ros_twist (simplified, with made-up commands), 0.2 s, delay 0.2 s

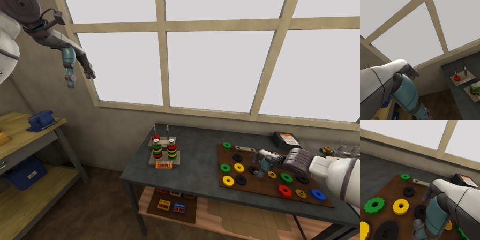R 695 -358 55, 7 29 -96, 98 -21 1, 34, tips 23 21 139, 23 95 140, 8 54 93. L 668 460 532, 0 0 -100, -99 -17 0, 119, tips 22 14 152, 30 -130 154, 6 -130 154. Base. Camera 170 8 663, 85 9 -52, 10 -99 0

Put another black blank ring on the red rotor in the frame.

right_twist: {linear: {x: 0.000, y: 0.000, z: 0.000}, angular: {x: 0.00, y: 0.00, z: 0.00}}
right_gripper: {position: 0.034}
right_thumb: {thumb_x: 0.000, thumb_y: 0.000, thumb_z: 0.000}
right_index: {index_x: 0.000, index_y: 0.000, index_z: 0.000}
right_middle: {middle_x: 0.000, middle_y: 0.000, middle_z: 0.000}
left_twist: {linear: {x: 0.000, y: 0.000, z: 0.000}, angular: {x: 0.00, y: 0.00, z: 0.00}}
left_gripper: {position: 0.119}
left_thumb: {thumb_x: 0.000, thumb_y: 0.000, thumb_z: 0.000}
left_index: {index_x: 0.000, index_y: 0.000, index_z: 0.000}
left_middle: {middle_x: 0.000, middle_y: 0.000, middle_z: 0.000}
cmd_vel: {linear: {x: 0.000, y: 0.000}, angular: {z: 0.00}}
